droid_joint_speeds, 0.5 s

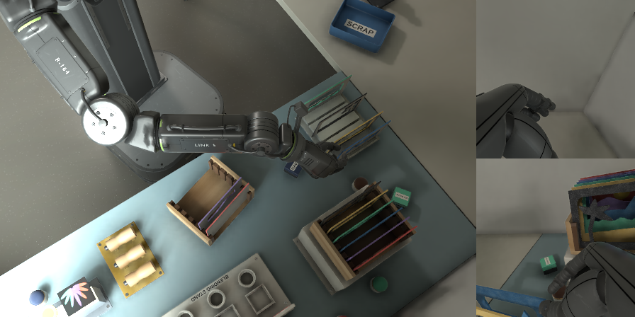R joints 59 14 -61 62 41 -34 81, 707 26 113, 18 76 -63, 96 -26 -4, 3, tips 13 28 105, 13 51 105, 6 37 62, -9 34 55, -18 33 50. L joints -15 132 32 135 -124 74 -6, 512 262 414, 83 -24 -50, -29 -96 -2, 81, tips 13 10 103, 18 -89 104, 3 -89 105, -11 -90 102, -24 -88 86. Torso joints 710. Base. Camera 789 -379 1030, -24 26 -94, 75 66 -1

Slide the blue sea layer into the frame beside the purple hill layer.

[0.00, -0.08, 0.00, -0.12, -0.02, 0.05, -0.02, 0.95, 0.000, 0.000, 0.000, 0.000, 0.000, 0.000, 0.000, 0.000, 0.000, 0.000, 0.000, 0.000, 0.000, 0.000, 0.000, 0.00, 0.00, 0.00, 0.00, 0.00, 0.00, 0.00, 0.00, 0.000, 0.000, 0.000, 0.000, 0.000, 0.000, 0.000, 0.000, 0.000, 0.000, 0.000, 0.000, 0.000, 0.000, 0.000, 0.000, 0.000, 0.000, 0.000]
